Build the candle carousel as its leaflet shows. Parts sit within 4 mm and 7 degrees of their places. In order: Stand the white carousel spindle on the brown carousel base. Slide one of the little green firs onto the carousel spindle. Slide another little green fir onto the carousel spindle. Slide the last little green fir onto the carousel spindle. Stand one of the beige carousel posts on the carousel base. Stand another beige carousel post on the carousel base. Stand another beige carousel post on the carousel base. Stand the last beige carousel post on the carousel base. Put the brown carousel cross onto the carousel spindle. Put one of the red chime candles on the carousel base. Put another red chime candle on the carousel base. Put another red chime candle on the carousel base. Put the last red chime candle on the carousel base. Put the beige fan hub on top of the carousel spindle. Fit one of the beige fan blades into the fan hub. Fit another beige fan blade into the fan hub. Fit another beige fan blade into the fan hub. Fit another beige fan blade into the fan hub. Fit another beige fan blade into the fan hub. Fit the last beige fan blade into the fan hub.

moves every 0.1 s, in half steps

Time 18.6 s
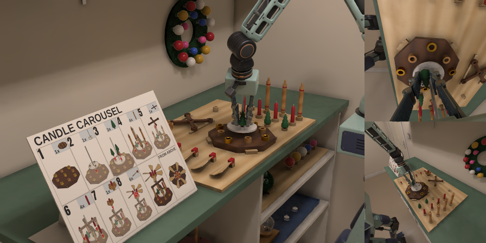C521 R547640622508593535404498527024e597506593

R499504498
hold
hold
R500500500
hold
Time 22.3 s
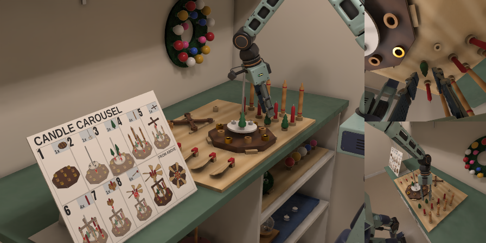C521 R575646664534594509476499597040e596517617

R500540500
R500530500500500500460
R500516500
hold
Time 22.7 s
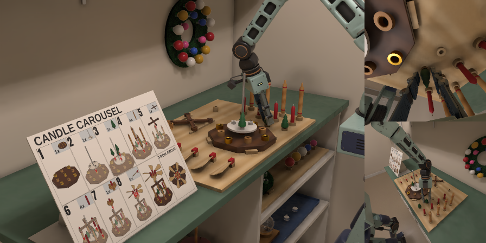C521 R575653664534594509476500597033e593521619

hold
hold
hold
R500496500
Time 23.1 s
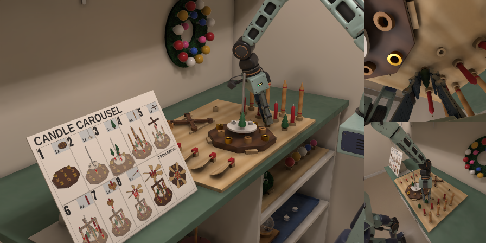C521 R575653664534594509476499597024e593521619

R500478500
R499456498
R492442494500504500500
R478434484500512500500
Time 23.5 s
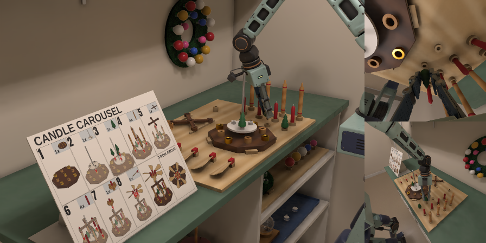C521 R575645664534594509477499597024e596516616

R451436468500522500500
R424444452500530500500
R405454440500538500500
R401466432499544498500
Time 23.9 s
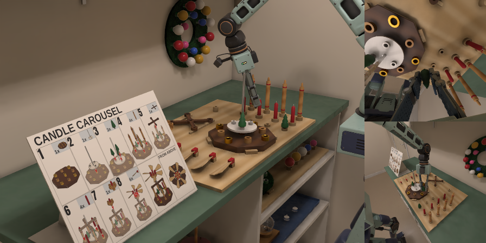C521 R560632654534594502498499600024e594515611

R403478431499544498500
R416490435500540500500
R447506445498532501500
R477520459500522503500
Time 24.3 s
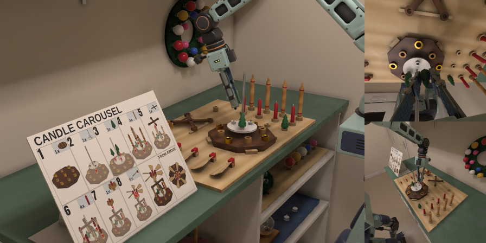C521 R542629640534594491528499596024e585521608

R493532477500512503500
R499534490500506500500
R502524499
hold
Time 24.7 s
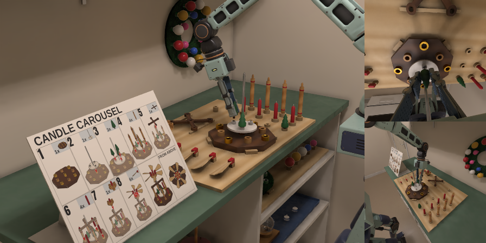C521 R541636637533594489534499594024e583523609

hold
R500500500
hold
R500504500
